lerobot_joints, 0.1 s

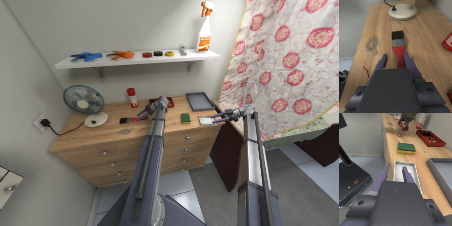R joints -7 188 188 62 -111 -104, 712 110 915, -46 77 -44, 85 53 5, 40. L joints 29 104 104 -57 -101 98, 447 611 890, -57 62 -54, 73 68 1, 47. Torso joints 530. Camera 32 47 1490, 64 42 -65, 55 -84 0
{"right_j1.pos": -7.1, "right_j2.pos": 188.2, "right_j3.pos": 188.2, "right_j4.pos": 62.2, "right_j5.pos": -111.1, "right_j6.pos": -104.0, "right_grip.pos": 50, "left_j1.pos": 28.8, "left_j2.pos": 103.7, "left_j3.pos": 103.7, "left_j4.pos": -56.6, "left_j5.pos": -101.5, "left_j6.pos": 98.1, "left_grip.pos": 59, "t1.pos": 529.9}

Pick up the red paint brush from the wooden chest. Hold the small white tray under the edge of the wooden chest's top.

{"right_j1.pos": -8.1, "right_j2.pos": 184.7, "right_j3.pos": 184.7, "right_j4.pos": 57.7, "right_j5.pos": -109.3, "right_j6.pos": -105.2, "right_grip.pos": 50, "left_j1.pos": 30.6, "left_j2.pos": 106.7, "left_j3.pos": 106.7, "left_j4.pos": -51.8, "left_j5.pos": -99.3, "left_j6.pos": 98.1, "left_grip.pos": 59, "t1.pos": 529.9}
